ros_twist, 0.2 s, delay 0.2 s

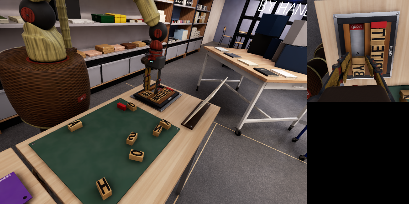R 546 135 38, 1 0 -100, 96 -28 1, 47. Base. Camera 745 -567 411, -21 82 -53, 94 32 12

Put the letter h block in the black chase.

twist: {linear: {x: 0.027, y: -0.251, z: 0.058}, angular: {x: 0.00, y: -0.01, z: -0.13}}
gripper: {position: 0.051}
cmd_vel: {linear: {x: 0.000, y: 0.000}, angular: {z: 0.00}}
